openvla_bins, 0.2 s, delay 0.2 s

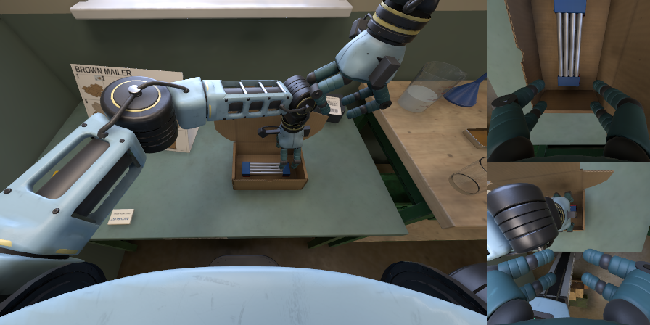R 174 -100 347, -14 53 84, 99 11 9, 33, tips 19 -25 109, 19 25 109, -19 25 109, -19 -25 110. L 138 -26 570, 8 54 84, 0 -84 54, 68, tips 18 42 131, 19 -42 131, -19 -43 131, -19 42 131. Base. Head 0 57. Camera 580, 0 -54 -84

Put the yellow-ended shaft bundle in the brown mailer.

128 128 128 128 128 128 76 128 128 128 128 128 128 128 128 128 128 128 128 128 128 128 128 128 128 155 128 128 128 128 128 128 128 128 128 128 128 128 128 128 128 128 128
